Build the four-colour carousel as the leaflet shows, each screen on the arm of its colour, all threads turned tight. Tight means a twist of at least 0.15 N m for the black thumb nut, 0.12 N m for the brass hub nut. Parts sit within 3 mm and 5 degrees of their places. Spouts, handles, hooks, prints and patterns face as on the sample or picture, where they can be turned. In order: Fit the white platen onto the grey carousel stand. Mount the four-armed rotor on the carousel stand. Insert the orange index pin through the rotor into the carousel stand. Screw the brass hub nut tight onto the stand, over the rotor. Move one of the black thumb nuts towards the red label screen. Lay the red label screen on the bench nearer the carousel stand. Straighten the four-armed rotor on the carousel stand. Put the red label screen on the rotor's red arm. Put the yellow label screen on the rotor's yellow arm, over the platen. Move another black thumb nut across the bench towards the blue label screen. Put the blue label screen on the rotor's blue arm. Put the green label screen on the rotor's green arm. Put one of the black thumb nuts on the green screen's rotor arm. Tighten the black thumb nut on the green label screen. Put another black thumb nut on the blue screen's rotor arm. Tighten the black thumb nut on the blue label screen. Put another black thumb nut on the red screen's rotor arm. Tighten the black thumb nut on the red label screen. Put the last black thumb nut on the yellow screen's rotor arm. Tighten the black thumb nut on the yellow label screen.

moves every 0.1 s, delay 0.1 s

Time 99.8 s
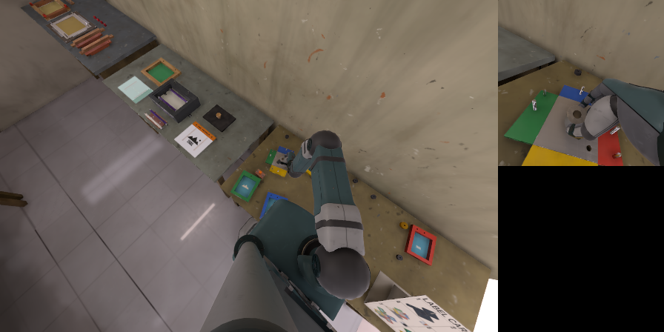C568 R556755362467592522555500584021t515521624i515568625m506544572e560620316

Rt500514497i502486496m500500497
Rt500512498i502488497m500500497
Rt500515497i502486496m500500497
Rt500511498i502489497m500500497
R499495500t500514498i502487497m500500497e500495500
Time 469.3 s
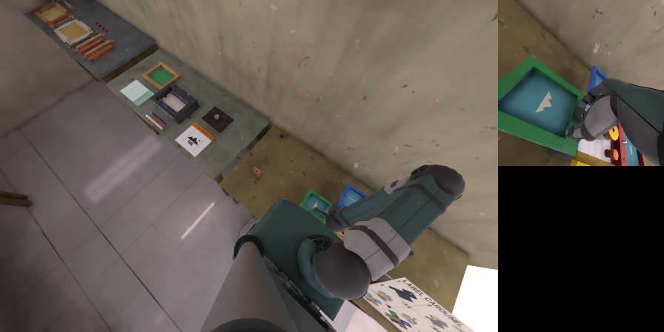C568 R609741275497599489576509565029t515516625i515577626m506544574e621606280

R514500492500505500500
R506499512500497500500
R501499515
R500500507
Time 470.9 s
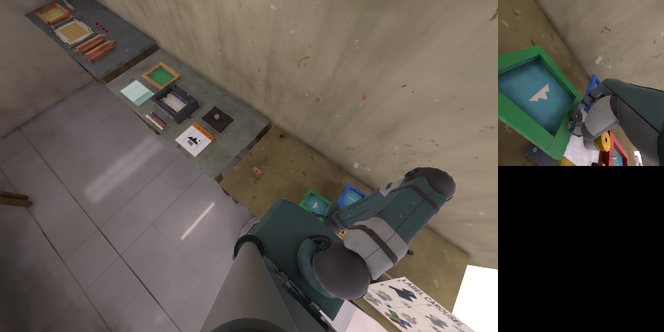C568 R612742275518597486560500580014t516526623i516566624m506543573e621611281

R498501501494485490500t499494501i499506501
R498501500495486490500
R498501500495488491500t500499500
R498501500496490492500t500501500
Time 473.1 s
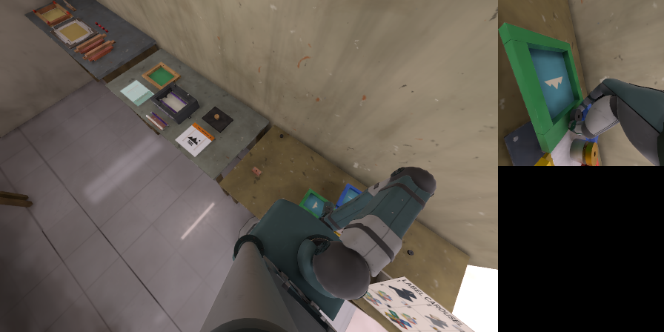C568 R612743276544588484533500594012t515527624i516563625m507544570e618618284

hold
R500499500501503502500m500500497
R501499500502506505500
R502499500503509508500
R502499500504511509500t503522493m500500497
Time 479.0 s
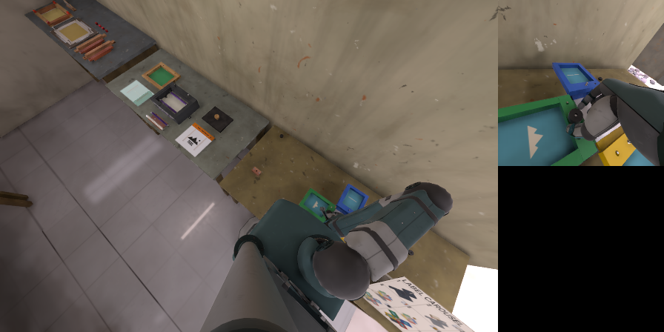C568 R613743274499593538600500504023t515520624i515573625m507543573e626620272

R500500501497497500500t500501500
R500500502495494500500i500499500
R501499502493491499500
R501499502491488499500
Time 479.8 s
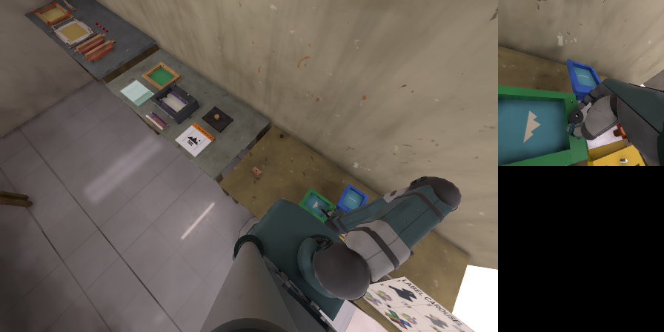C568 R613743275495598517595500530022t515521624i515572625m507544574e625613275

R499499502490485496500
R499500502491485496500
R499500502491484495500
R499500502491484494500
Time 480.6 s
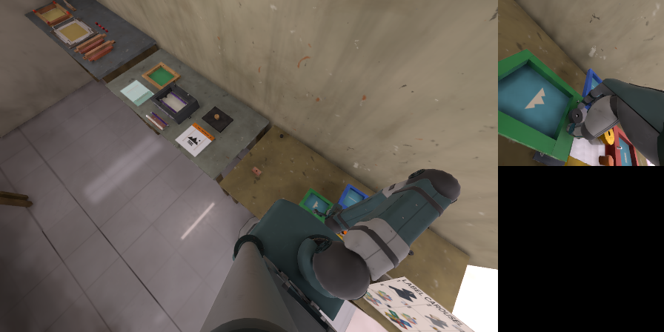C568 R613743276509599490572500570022t515521624i515572625m507544574e622610279

R497501501493485492500
R497501501493485492500
R498500501494487492500
R498500500496489493500
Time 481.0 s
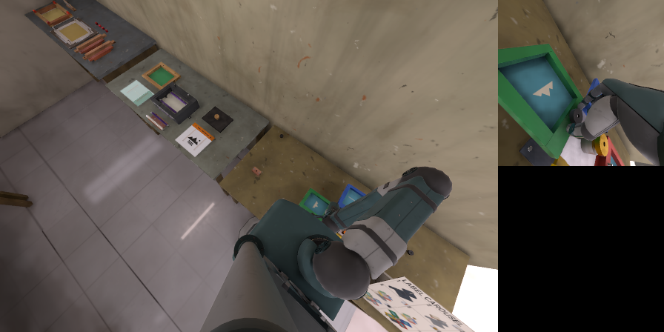C568 R613743276524596484554500584022t515521624i515572625m507544574e621612282

R499500500497492495500
R499501500498495496500
R500500500499497498500
hold
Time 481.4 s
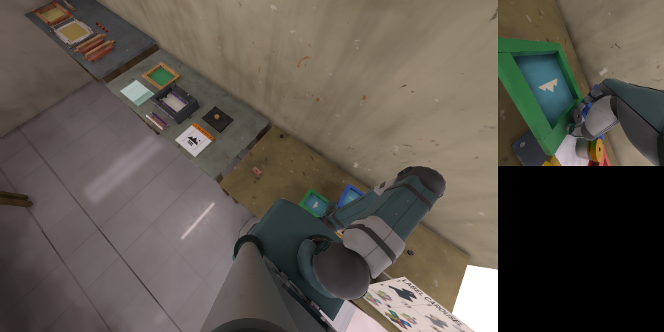C568 R612743276533593483545500589022t515521624i515572625m507544574e620614283

R500500500
Rt500505500i500495500
hold
Rt500505500i500495500
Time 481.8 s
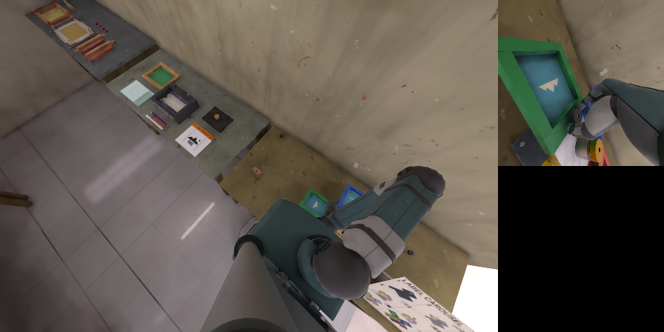C568 R613743276533593483545500589019t515523624i515570626m507544574e619614283

Rt500504500i500495500
Rt500499500i500495500
Ri500495500
Rt500505499i500495499
Rt501514497i502488496m500500498
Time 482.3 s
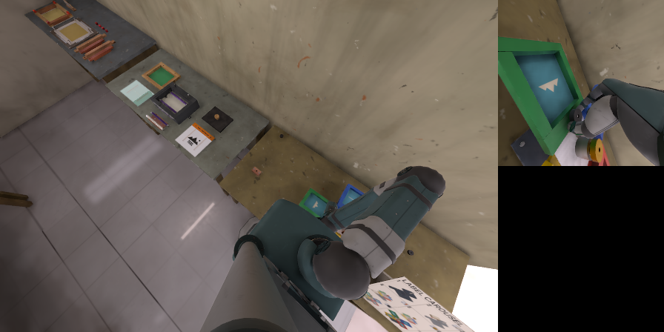C568 R613743276533593483545500589015t515524625i515565626m507544574e619614283

Rt501522494i503481493m500500497
Rt502523493i504479492m500500497
Rt501523493i503478492m500500497
Rm500500497
Rm500500497
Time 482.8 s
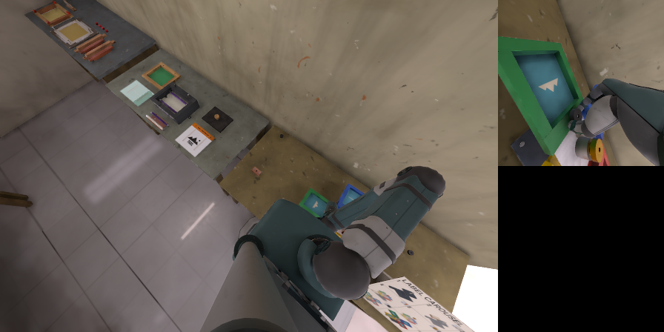C568 R613743276533593483545500589011t516527624i516563625m507544571e619614283

Rt502522493m500500497
hold
Rm500500497
hold
R500500500501502501500m500500497
R501499500502504503500
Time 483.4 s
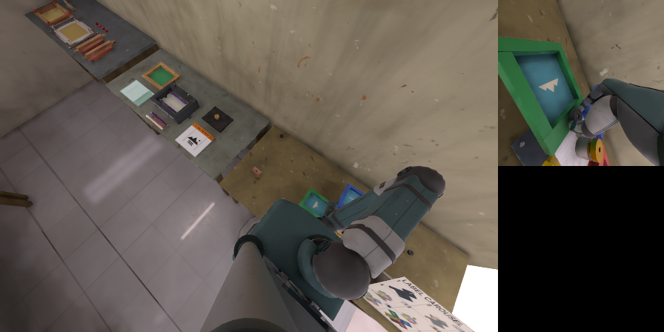C568 R613743276533593483545500589011t515527624i515563625m507544566e619614283

R501499500503508505500
R502499499504511507500i504479492m500501498
R502499499505513508500
R502499499506514508500
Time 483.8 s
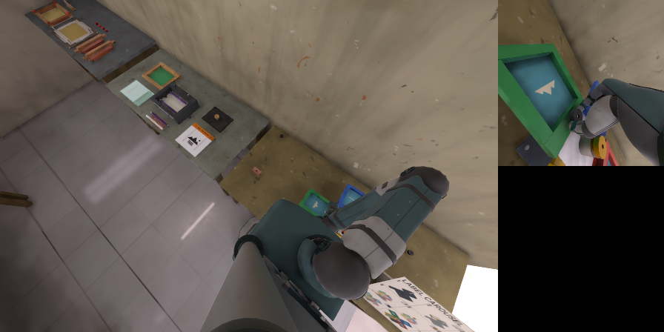C568 R613743276524596484554500584011t514527624i515563625m507544563e620612282

R502499499506514508500
R502499499506514507500
R502499499507514506500t505523493
R502499498507515506500
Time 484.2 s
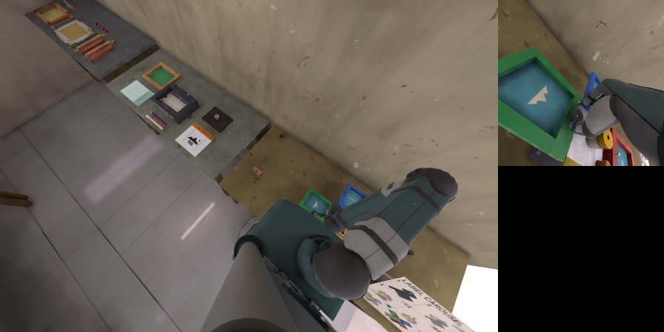C568 R613743276510599490570500571012t513527624i516563625m507545562e622610280

R502500498507515506500
R501500498507514506500
R501499498507514505500
R501500498507513504500t507523492
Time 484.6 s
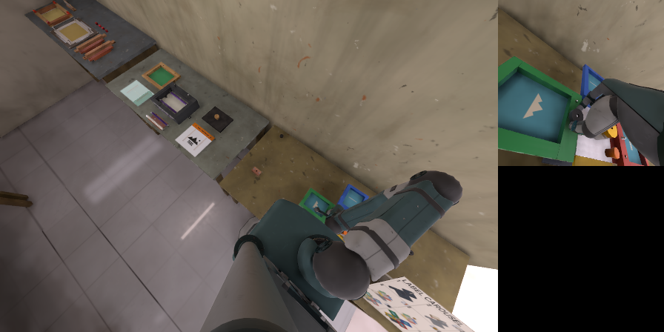C568 R613743276500600499584500555012t513528624i517563625m507545562e623610278

R500500498506511503500
R500499499505508502500
R500500499
hold
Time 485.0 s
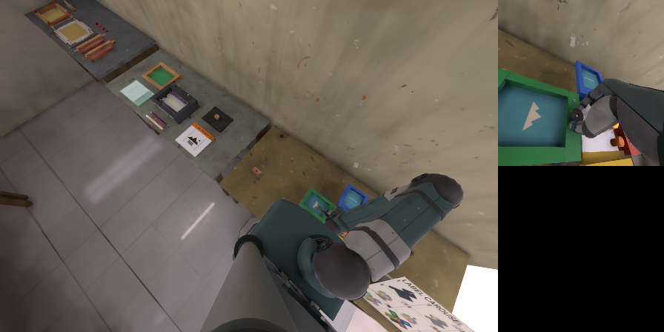C568 R613743276496599509591500541011t513528624i517563625m507545562e624611276

R500499499500501500500
Rt508522493i502480493
hold
R500500500501502501500
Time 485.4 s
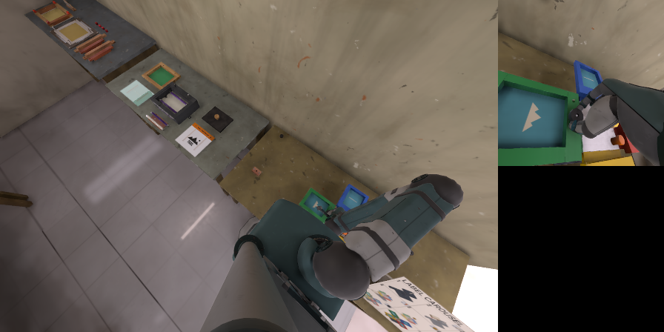C568 R613743275496599510592500540011t514528624i517563625m507545562e624611276

R500500500503504501500
R500500499505507502500
R500500498507510502500
R500500497508512502500
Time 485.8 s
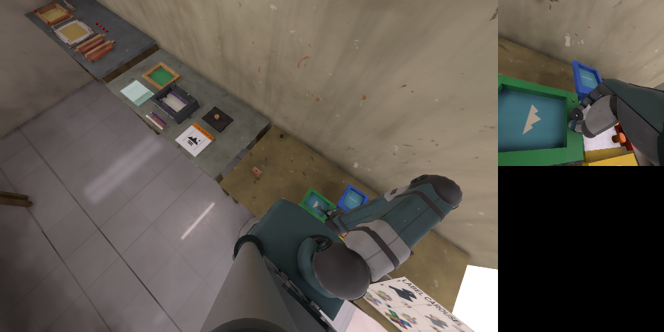C568 R613743276495599514594500534012t515528624i516564625m507545562e624612275

R500500497508511502500
R500500498506509502500
R500500499505506502500
R500500499503504501500
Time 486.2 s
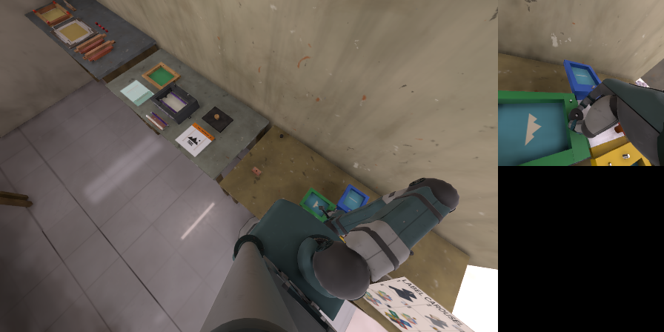C568 R613743275495597525598500520011t515528624i516564625m507545562e625615274

hold
hold
hold
hold
R499500499502503500500
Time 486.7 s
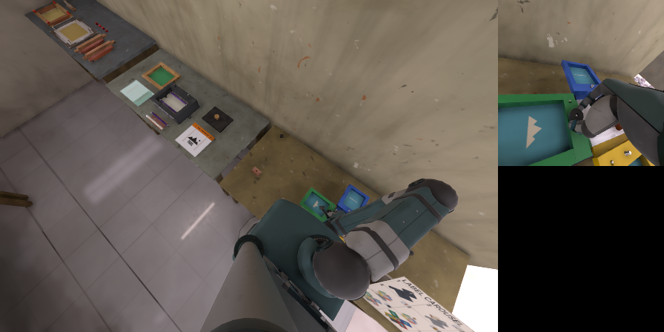C568 R613743275495596528599500516011t515528624i516564625m507545562e625616274

R499500498505506501500
R499500498506508501500
R499500498507508501500
R500500498506507500500
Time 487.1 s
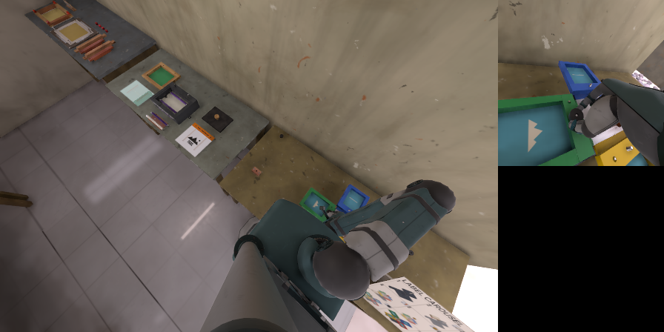C568 R613743275497594533600500510011t515528624i516564626m507545562e625618273

R500500498504505500500
R500500498502503500500
hold
hold
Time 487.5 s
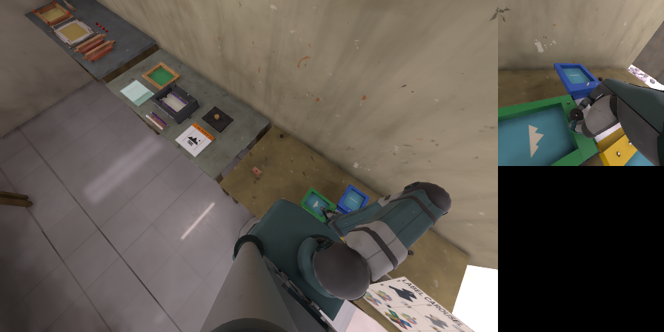C568 R613743275499592539600500503011t515528624i516564626m507545562e626620273

R500499500498498500500t508522493
R501499500496496500500
R501499500495495500500
R500499500495495500500t506517495i502484494
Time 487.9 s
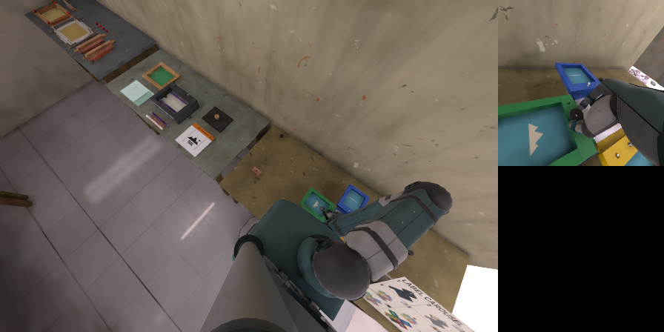C568 R613743275498593537600500506011t515528624i516564626m507545562e626619273

Rt501506499i500494499
Rt499499500i500501500
Rt499497500i500503500
R500500500t499495500i500505500
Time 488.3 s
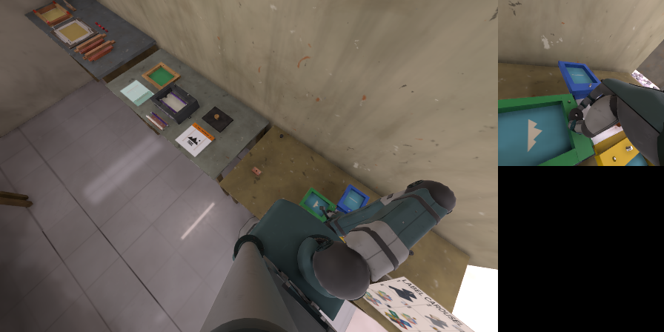C568 R613743275496595532599500511013t515527624i515565626m507545562e626617273

Rt500492500i500508500m500499505
Rt500495500m500498507
Ri500503500m499498508
Rm499500506
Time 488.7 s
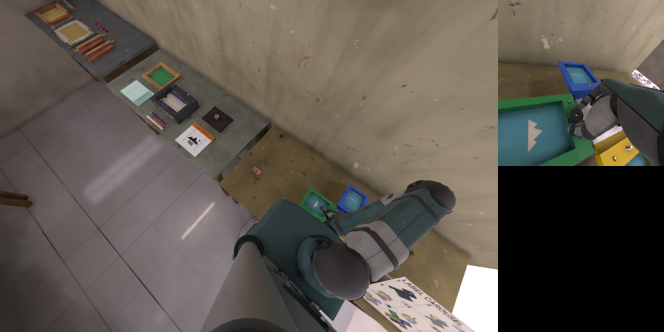C568 R613743275496595532599500511023t515521624i515573626m507544566e626617273

Rm499501505
hold
Rt500501500m500500502
hold
